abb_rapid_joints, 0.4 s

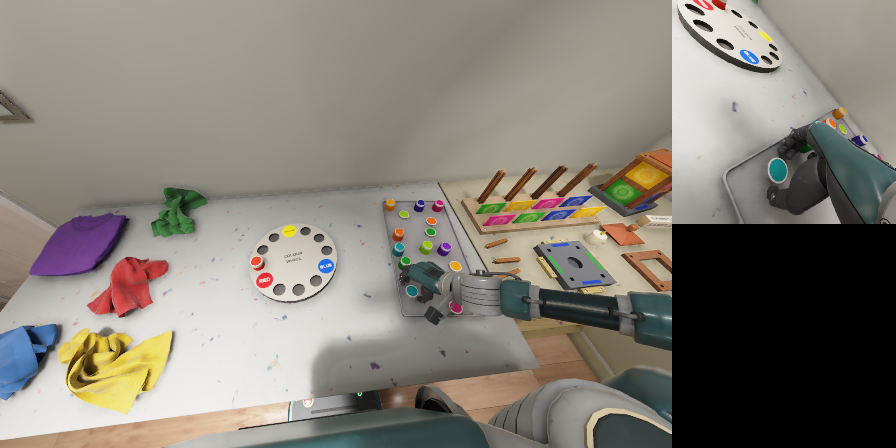R joints 77 86 -127 127 10 -26 64, 347 -260 23, 1 0 -100, 91 42 1, 47, tips 15 16 124, 24 78 126, 7 78 126, -10 40 66, -22 39 60. Torso joints 740. Base. Camera 126 -13 654, 61 -6 -79, -11 -99 0
MoveAbsJ [76.6,86.2,-126.5,127.0,10.3,-26.0,63.8], vmax, fine, tool0;
g_MoveTo 46.7;
Set_thumb [14.8,16.1,124.3];
Set_index [24.0,78.0,125.7];
Set_middle [6.7,77.6,125.7];
Set_ring [-9.8,40.3,66.0];
Set_little [-21.6,38.8,59.7];
Set_torso [740.2];
Set_base [0.0,0.0,0.0];

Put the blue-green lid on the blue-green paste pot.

MoveAbsJ [75.7,85.6,-126.5,126.5,8.3,-25.9,65.7], vmax, fine, tool0;
g_MoveTo 18.7;
Set_thumb [14.9,24.3,124.3];
Set_index [24.0,67.6,125.7];
Set_middle [6.6,67.2,125.7];
Set_ring [-9.9,40.5,65.3];
Set_little [-21.4,38.8,59.8];
